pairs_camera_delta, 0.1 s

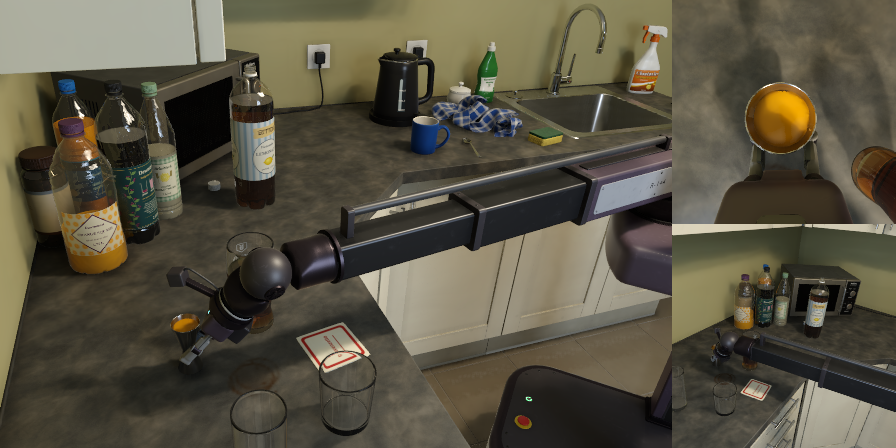R -226 195 873, -65 64 41, 6 -49 87, 23. Camera 648, 3 -87 -50

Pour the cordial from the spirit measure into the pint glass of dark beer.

position x=+1 y=-19 z=-11 rotation rx=+0.0 ry=+0.0 rz=+0.1 grip=-23
